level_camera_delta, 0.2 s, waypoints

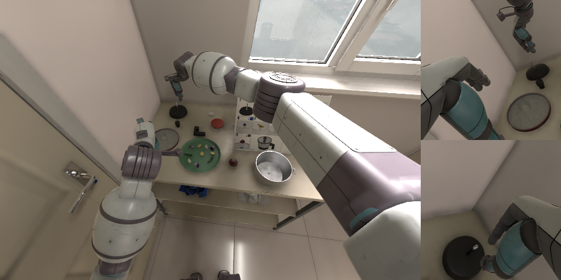R -185 552 782, 0 100 0, -52 0 86, 12, tips 21 35 153, 23 81 154, 8 55 93. L -236 503 399, -17 90 39, 36 43 -83, 119, tips 21 14 152, 30 -130 154, 6 -130 154. Base. Camera 1512, 0 78 63, 100 0 0

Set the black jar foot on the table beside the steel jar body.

R496504502501500500501t500500500i500501500m500500500 L501500500500500500500t500500500i500500500m500500500 B500500500
